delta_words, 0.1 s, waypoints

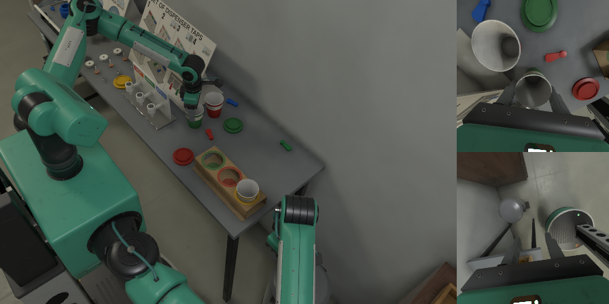R 182 989 440, 0 100 1, -78 1 -62, 51. L -85 1116 1043, 0 100 1, -12 1 -99, 65. Base. Camera 1189, 3 79 61, 100 -4 0

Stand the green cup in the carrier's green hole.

R right 0 tipaway 0 L right 9 up 41 near 22 tipaway 0 close 3 B500500500
